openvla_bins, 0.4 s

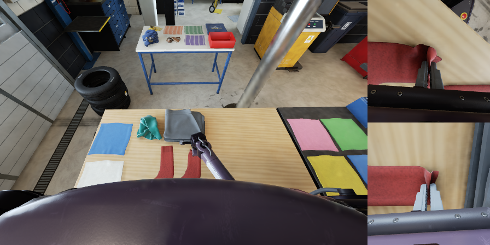R 76 199 849, 0 52 85, 0 -85 52, 6. L -52 402 722, 0 53 85, -85 44 -27, 4. Base. Head 0 58. Camera 1640, 0 -53 -85

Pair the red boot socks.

128 126 124 128 128 127 17 127 125 124 128 128 128 5 128 128 128 128 128
